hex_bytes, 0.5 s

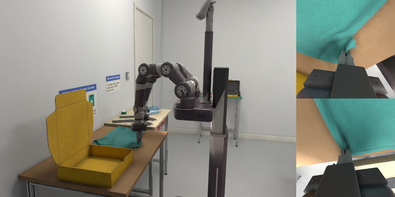R -43 561 1827, 0 100 1, -96 0 29, 2. L -63 548 1497, 0 100 -6, 95 2 32, 5. Base. Camera 580, 0 16 99, 100 0 0

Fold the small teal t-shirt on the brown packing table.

804854744800800800FFF88573C62F81A676938ECF800800800
